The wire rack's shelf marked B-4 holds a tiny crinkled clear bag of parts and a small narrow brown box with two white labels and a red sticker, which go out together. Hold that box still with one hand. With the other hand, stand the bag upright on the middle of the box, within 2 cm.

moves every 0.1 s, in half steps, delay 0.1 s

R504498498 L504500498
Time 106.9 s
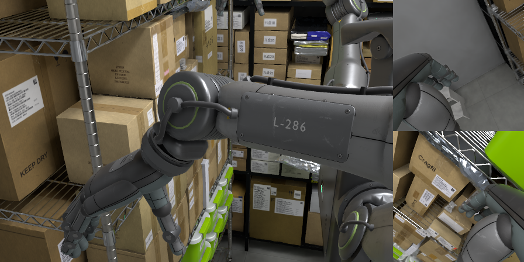C527 R533567598500600500402500520114t518487647i525624648m505625649r485625645l467623622e622569597 L472600360500600500598500480114t518513647i525376648m505376649r485375645l467377622e565544300

R497506492 L502500502502502502500
R491520485500498496500 L501504508506508503500
R477544470499494494500 L496508518513514505500
R464566457497492490500 L493514529521522506500
R455588444495490488500 L490520539525528508500
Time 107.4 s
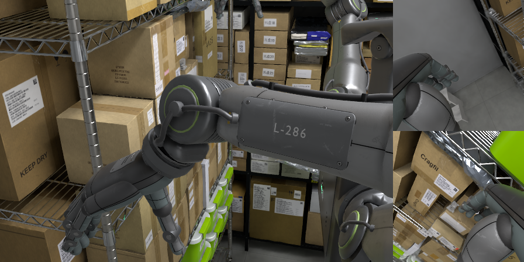C527 R532570596502600500402502519114t518487647i525624648m505625649r485625645l467623622e621570597 L472601361499600503597502476114t518513647i525376648m505376649r485375645l467377622e564546298

R452604438495488486500 L488524545529534509500
R454612434495488488500 L490526549531536511500
R460618435495488488500 L493524551533536511500
R464622435493488491500 L495524551533534513500
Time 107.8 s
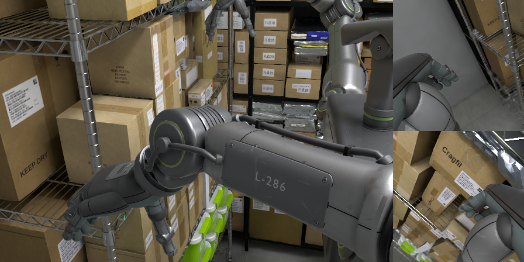C527 R524586587509600498401509513114t518487647i525624648m505625649r485625645l467623622e617572599 L470605369496598518591511461114t518513647i525376648m505376649r485375645l467377622e558558289

R470624438493488491500e483514510 L495526551533534513500
R474626440491488493500e485516509 L497528553533534513500e438610460
R479628444491488495500e490504503 L499530552535534513500e443608469
R485626449492488497500e487514507 L503528550533532513500e443618473
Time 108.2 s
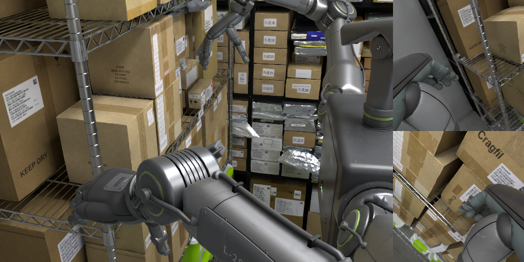C527 R519607577516599495401516506114t518487647i525624648m505625649r485625645l467623622e614575601 L468609379494593536581526447114t518513647i525376648m505375649r485375645l467377622e547577280

R492618457492488497500e487522511 L504524546531530513500
R494612460492490499500e489518509 L506524544531528513500
R497610462490490501500e491516509 L506526544529526513500
R499612466490490503500e494500501 L508526543529524513500
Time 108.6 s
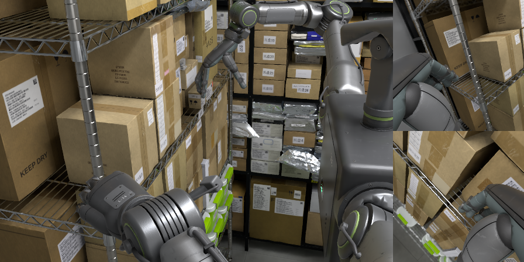C527 R516627569519598492402519498114t518487647i525624648m505625649r485625645l467623622e612577603 L468613388496584553568542440114t518513647i525376648m505375649r485375645l467377622e537597276

R503610468490490505500e492512505 L510524543529524513500
R505608471491492507500e494510503 L512524541529524513500
R508608475489492509500e492514503 L514526543529524513500
R510612479489492511500e500552520 L514528545531522513500
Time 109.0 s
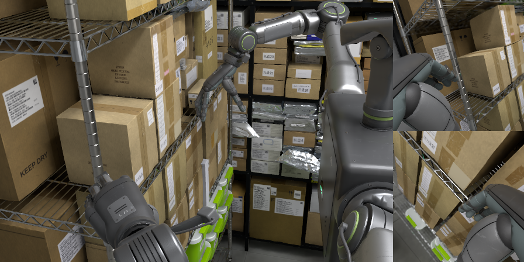C527 R516645563518598488402518492114t518487647i525624648m505625649r485625645l467623622e611579603 L469617396498574567555557439114t518513647i525376648m505375649r485375645l467377622e528619277

R512616481487492513500e509590531 L517528549531522513500
R511600487489494515500e512558521 L516524543527520512500
R512578495491496515500e504516504 L515518535521516510500
R510558499493496515500e504502500 L512512525517512508500
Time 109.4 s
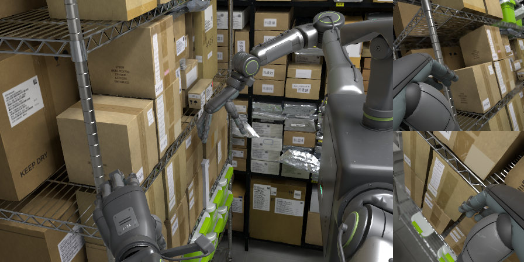C527 R516664560513597482402511486114t518487647i525624648m505625649r485625645l467623622e612588607 L471621404502562579543570444114t518513647i525376648m505375649r485375645l467377622e521644283

R510550499493496515500e502498500 L512512519515508507500
R512546499493498513500e506512501 L510512519515508507500
R512546503495500513500e511522505 L510512521515508507500
R511546509495500516500e506506501 L510512523515510507500
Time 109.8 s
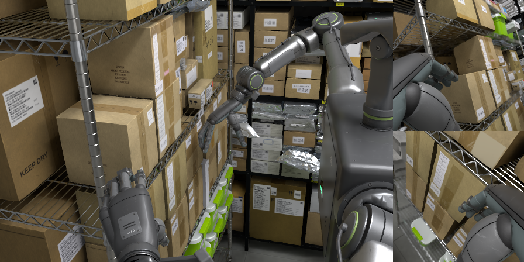C527 R517674559506597478401502484114t518487647i525624648m505625649r485625645l467623622e612588607 L473623408504554584537577448114t518513647i525376648m505375649r485375645l467377622e518657289

R511546515494500519500e502496498 L513512527517510506500
R512546519494500521500e504498498 L515514527517510508500
R514544521494500521500e523532506 L515514527519510508500
R515542529496502522500e520524504 L515516531519512508500
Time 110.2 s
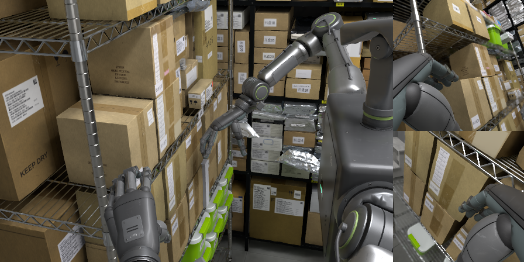C527 R518682561497597474402492484114t518487647i525624648m505625649r485625645l467623622e613589607 L474625413507547588530583453114t518513647i525376648m505375649r485375645l467377622e517670297

R515536535496504524500e512510501 L517516535521512510500
R518534541498504526500e516512501 L517518537521512510500
R518530543499504528500e530526501 L519518536523512510500
R521524552499506530500e530524501 L522520542525514512500
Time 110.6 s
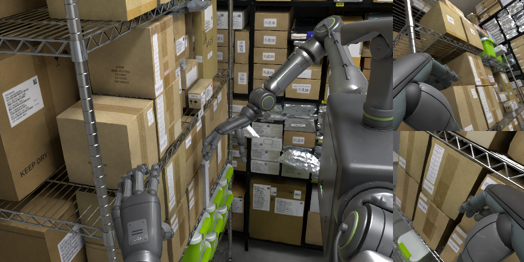C527 R519689566483595472403479486114t518487647i525624648m505625649r485625645l467623622e616592607 L477627419510537592523589462114t518513647i525376648m505375649r485375645l467377622e516684309

R524520562499508532500e540532500 L526522548527514514500
R529514576501508536500 L529524554532516515500
R532506587504510540500 L532526559534518515500
R535496599504512542500 L534526563536518517500
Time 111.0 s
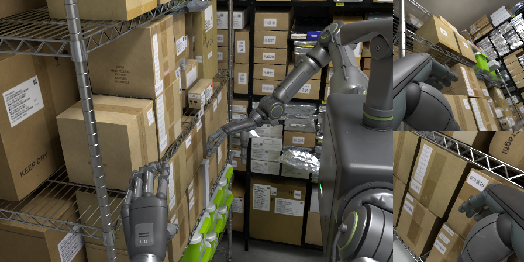C527 R520692576465589472409461489114t518487647i525624648m505625649r485625645l467623622e622597607 L480631427516524596514596474114t518513647i525376648m505375649r485375645l467377622e518701328

R538486609504514544500 L534526561536516515500
R539476615506514546500 L531522553531514513500
R537464617506514548500 L526516540525510510500
R535454617506514548500 L518510524517508506500
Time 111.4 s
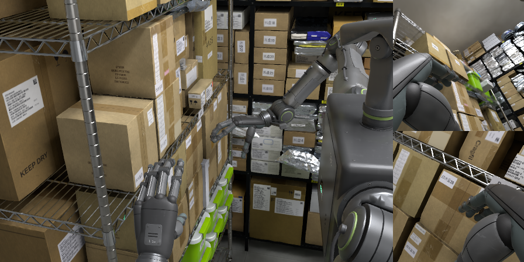C527 R525691594442578477420440494114t518487647i525624648m505625649r485625645l467623622e631603606 L486634438524506597503600493114t518513647i525376648m505375649r485375645l467377622e524715355

R531444618504516546500
R525436616504516546500
R519430615504516546500
R510426614506516548500
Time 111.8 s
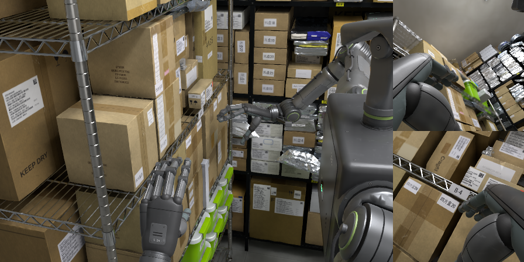C527 R529682615422561485438421498114t518487647i525624648m505625649r485625645l467623622e639611605 L488635441527499596501600500114t518513647i525376648m505375649r485375645l467377622e526717364

R502422612506516546500
R494420607504516544500
R485422596504514540500
R481432578503514532500
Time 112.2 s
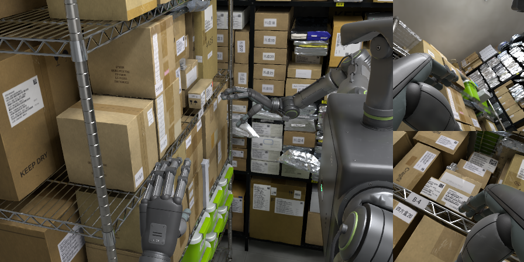C527 R529670634409540493460408500114t518487647i525624648m505625649r485625645l467623622e642622604 L488635441527500596500600500114t518513647i525376648m505375649r485375645l467377622e526717364

R481446558504512524500
R485462538501508516500
R494476519
hold
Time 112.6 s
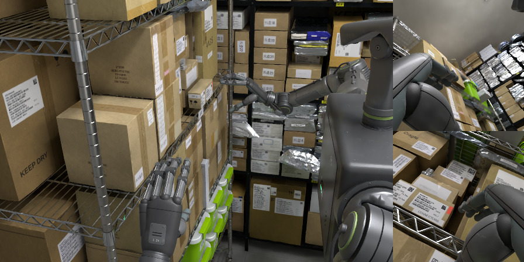C527 R526660645403526499474403500114t518487647i525624648m505625649r485625645l467623622e640630604 L488636441527500596501600500114t518513647i525376648m505375649r485375645l467377622e526717364

hold
hold
hold
R500496496
hold
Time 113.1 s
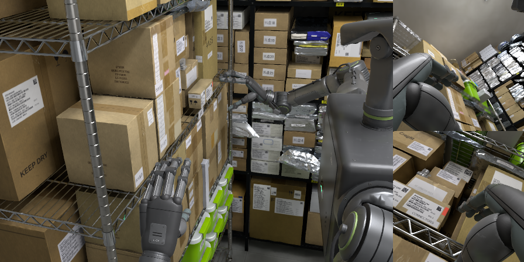C527 R525659646403524500476403501114t518487647i525624648m505625649r485625645l467623622e639631604 L488635441527500596501600500114t518513647i525376648m505375649r485375645l467377622e526717364

R502496496 L502498496
L503498494
hold
hold
hold
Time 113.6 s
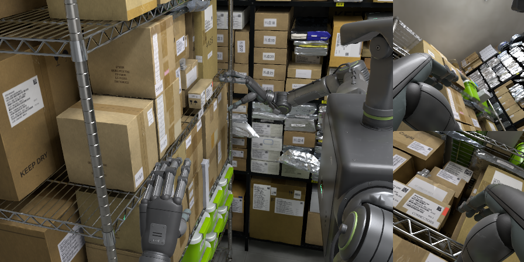C527 R525659646403524500476403501114t518487647i525624648m505625649r485625645l467623622e639631604 L488635441527500596501600500114t518513647i525376648m505375649r485375645l467377622e526717364

hold
R484498499502500500500
R464498501502500498500
R446500503502500496500
R442500501
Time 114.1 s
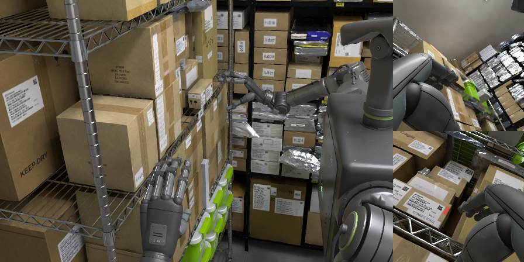C527 R523659647403525500475403500114t518487647i525624648m505625649r485625645l467623622e638633605 L488635441527500596501600500114t518513647i525376648m505375649r485375645l467377622e526717363

R457500488500500500500
R478502476501500506500
R495500464501500510500
R502498462501500514500
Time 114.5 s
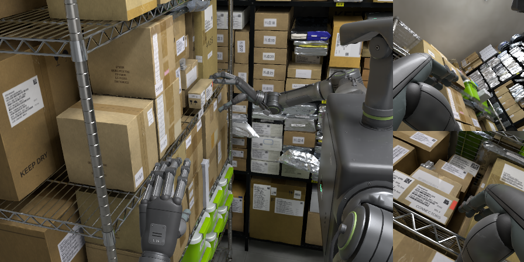C527 R515660646403525500475403500114t518487647i525624648m505625649r485625645l467623622e635639605 L488635441527500596501600500114t518513647i525376648m505375649r485375645l467377622e526717363

R506498461501500514500
R507498463499500514500
R507498463499500514500 L500500498
R507498463501500516500
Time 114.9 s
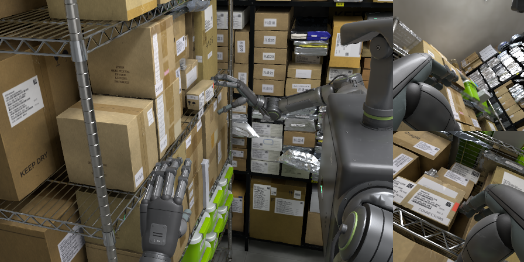C527 R515660640402518500482402500114t518487647i525624648m505625649r485625645l467623622e636642604 L488635441527500596501600500114t518513647i525376648m505375649r485375645l467377622e526717363

R507498463501500514500
R505498467501500512500
R504498476501500508500
hold
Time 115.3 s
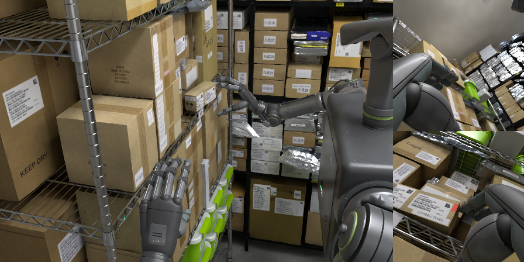C527 R516660635400510500490400500114t518487647i525624648m505625649r485625645l467623622e638647602 L488636441527500596501600500114t518513647i525376648m505375649r485375645l467377622e526717364

R501496494500498502500
hold
hold
hold
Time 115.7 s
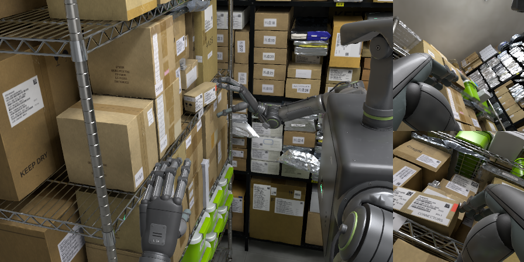C527 R516660634400508500492400500114t518487647i525624648m505625649r485625645l467623622e638648602 L488636441527500596501600500114t518513647i525376648m505375649r485375645l467377622e526717364

R506482497500500504500t500503501i500497501m500497500r500497500l500498501
R508468499501500506500t500507501i500493501m500493500r500493500l500495503
R510448501499500508500t500510501i500493501m500490500r500490500l500493504
R510438499499500508500t500504500m500495500r500495500
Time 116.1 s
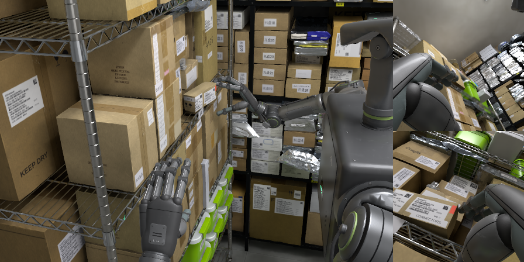C527 R516658634400507500493400500112t518491648i525620650m505621649r485621645l467621624e638647602 L488636441527500596501600500114t518513647i525376648m505375649r485375645l467377622e526717364

R505440493t500503500i500497500m500496500r500497500l500498501
R497452484500498504500t500503500i500499500m500499500l501500500
R485470471500498504500t500512501i500495500m500496500l500501500
R474486460500498504500t500500499i500500499m500499500r500499500
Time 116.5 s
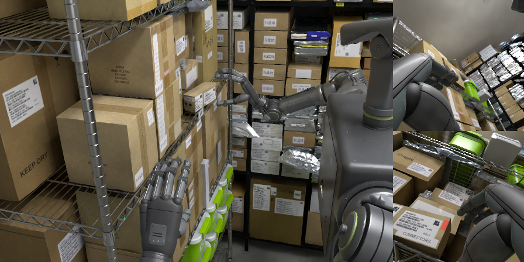C527 R517649633400503499497400500099t518498648i525615650m505615649r485615645l467615626e638637604 L488636441527500596501600500114t518513647i525376648m505375649r485375645l467377622e526717364

R467496451501498506500t500497499i500500499
R467502449
R470504457500498504500t500498500
R475502466
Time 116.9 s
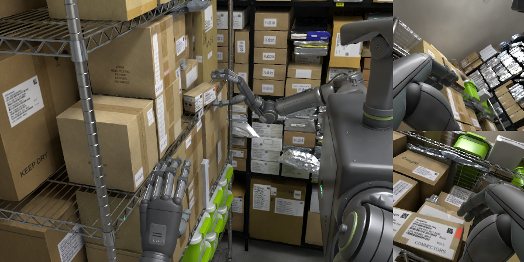C527 R512648627400501498499400500097t518499648i525613649m505613649r485614645l467614627e636641604 L488636441527500596501600500114t518513647i525376648m505375649r485375645l467377622e526717364

R484502479500498502500
hold
R499498494
hold
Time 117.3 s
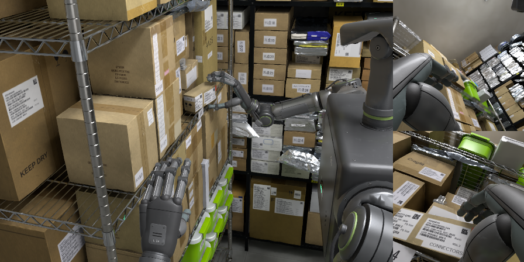C527 R508648623400500498500400500098t518498648i525613649m505613649r485614645l467614627e635646603 L488636441527500596501600500114t518513647i525376648m505375649r485375645l467377622e526717364

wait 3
R504494496
hold
hold
R504496496
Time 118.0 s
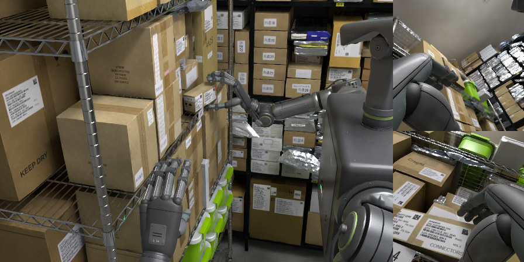C527 R509648623400500497500400500098t518498648i525613649m505613649r485614645l467614627e635646603 L488636441527500596501600500114t518513647i525376648m505375649r485375645l467377622e526717364

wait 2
Rt500503500i500496500m500498500r500497500l500497501
Rt500507500i500493500m500494500r500494500l500494502
Rt500510500i500490500m500491500r500491500l500492502
Rt500511500i500490500m500490500r500490500l499493501
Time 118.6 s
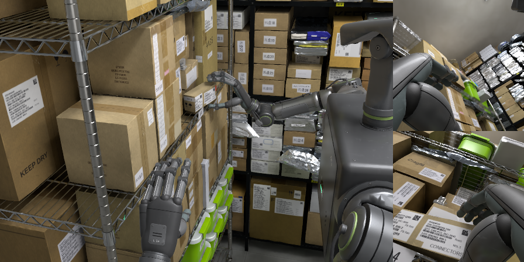C527 R509648622400500497500400500091t518501648i525609649m505611649r485611645l468608629e635646603 L488636441527500596501600500114t518513647i525376648m505375649r485375645l467377622e526717364

Rt500511500i500489500m500489500r500490500l499494499
Rt500511500i500494500m500489500r500490500l499496498
Rt500504500i500494500m500495500r500495500l499497498
Rt500499500i500499500m499500500r500495500l500501499
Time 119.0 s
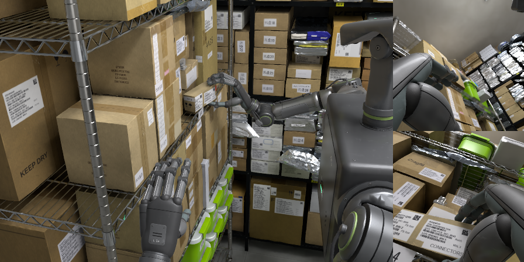C527 R509648622400500497500400500066t518513648i525597649m505597649r485598645l468596631e635646603 L488636441527500596501600500114t518513647i525376648m505375649r485375645l467377622e526717364

Rt500507500i500497500m500499500r500495500l500498500
Rt501515499i500494500m500497499r500498500
Rt501520498i500492500m500495499r500498500
Rt501518498m500496499
Rt501519498i500490499m500494499l500498500
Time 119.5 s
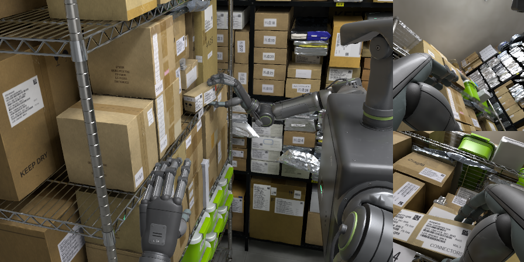C527 R509648622400500497500400500063t518515648i525595649m505596649r485595645l467594630e635646603 L488636441527500596501600500114t518513647i525376648m505375649r485375645l467377622e526717364

hold
Rt500518498
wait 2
R511494491
R525490486
R539486470
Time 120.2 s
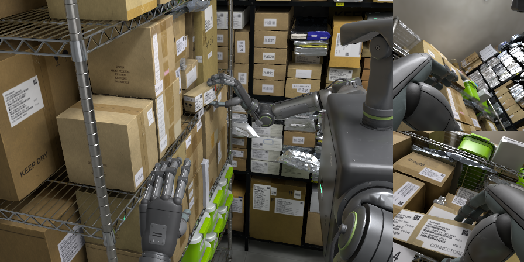C527 R509648622400500497500400500062t518515648i525595649m504595649r485595645l467592630e636645603 L488636441527500596501600500114t518513647i525376648m505375649r485375645l467377622e526717364

R550484455
R542488436500494502500
R525496421500486502500
R505504403500476504500
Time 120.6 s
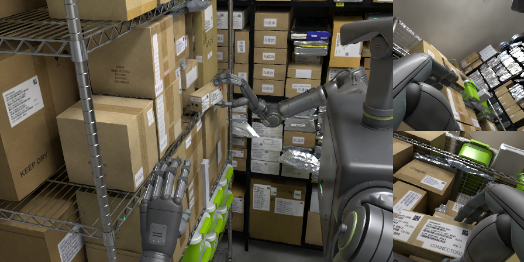C527 R516646617400500497500400500062t518515648i525595649m504595649r485595645l467592630e640635603 L488635441527500596501600500114t518513647i525376648m505375649r485375645l467377622e526717364

R490508386500468504500
R480510373500464504500
R473512364500462504500
R467512360500460504500
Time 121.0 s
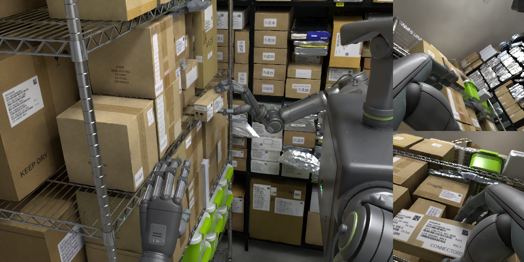C527 R515648599402498482502400500062t518515648i525595649m504595649r485595645l467592630e641642602 L488636441527500596501600500114t518513647i525376648m505375649r485375645l467377622e526717364

R463510361502460502500
R459508361502462502500
R455506362502464500500
R455504362502466500500
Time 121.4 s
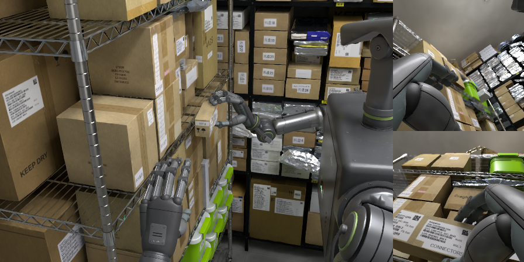C527 R510650576408497462504400500062t518515648i525595649m504595649r485595645l467592630e637661597 L488636441527500596501600500114t518513647i525376648m505375649r485375645l467377622e526717364

R453500362502468500500
R455496362502470500500
R455492362502470500500
R457486361502472500500
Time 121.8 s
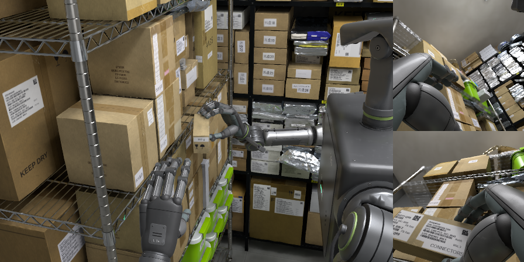C527 R502651553416497445504400500062t518515648i525595649m504595649r485595645l467592630e627682588 L488636441527500596501600500114t518513647i525376648m505375649r485375645l467377622e526717364

R457482359500474500500
R459476359500476498500
R461470361500478498500
R465464363500478498500
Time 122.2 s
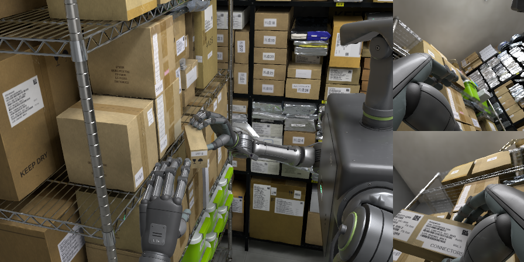C527 R496649529425497433504400500062t518515648i525595649m504595649r485595645l467592630e611701575 L488636441527500596501600500114t518513647i525376648m505375649r485375645l467377622e526717364

R469462364500480500500
R472458368500482498500
R474456370502484498500
R477454378502486496500
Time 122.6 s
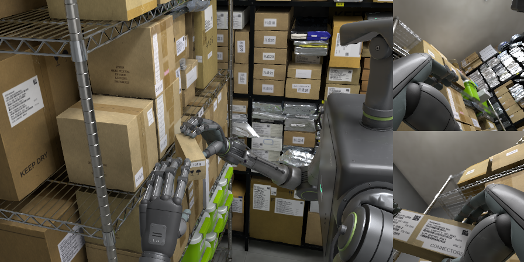C527 R491644507434497425504400501062t518515648i525595649m504595649r485595645l467592630e594715556 L488636441527500596501600500114t518513647i525376648m505375649r485375645l467377622e526717364

R480456391501488494500
R486462411
R490470437500494496500
R496480460
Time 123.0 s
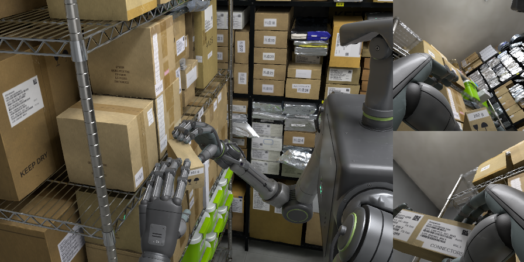C527 R487638488439499421501400500062t518515648i525595649m504595649r485595645l467592630e578721537 L488636440527500596501600500114t518513647i525376648m505375649r485375645l467377622e526717364

R498488480
Rt502519498m500495500r500497499
hold
hold
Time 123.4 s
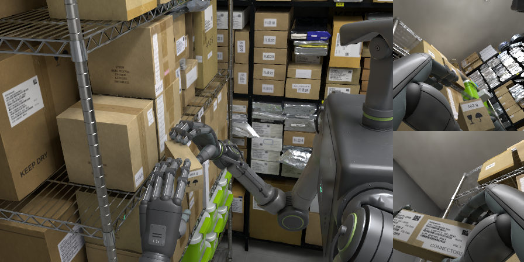C527 R487636483440500420500400500062t518515648i525595649m504595649r485595645l467592630e574722531 L488636440527499596501600500114t518513647i525376648m505375649r485375645l467377622e526717364

hold
hold
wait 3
R504498500 L508498521t500497501i500503501m500503500r500504500l500502501
L512498545500500502500t500493501i500507501m500507500r500507500l500505503
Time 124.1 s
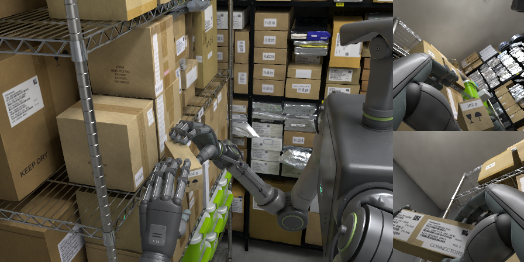C527 R487636483440500420500400500062t518515648i525595649m504595650r485595644l467592630e574722531 L488636440527500596501600500114t518513647i525376648m505376649r485375645l467377622e526717364

L516498567t500491501i500510501m500510500r500509500l500507504
L517498575t500490500i500510500m500510500r500510500l500507503
L516498565t500490500i500509499m500510500r500510500l501507503
L514498547498500500500t500490500i500509500m500510500r500511500l500506502
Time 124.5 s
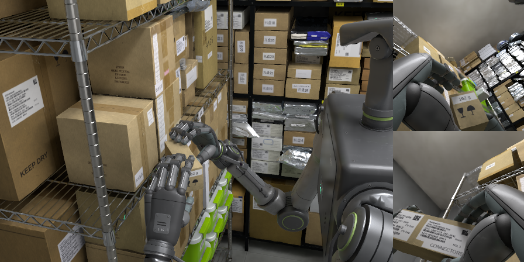C527 R487636483440500420500400500062t518515648i525595649m504595650r485595644l467592630e574722530 L490636451527499596500600501094t518501648i525389650m505387649r485387645l467388628e528719377

L511498527t500490500i500509500m500511500r500510500l500506502
Rt500519498 L507498513t500489500i500510500m500511500r500510500l499507501
R502498498 Lt500490500i500510500m500511500r500510500l499507500
Lt500491500i500504500m500505500r500505500l499505499
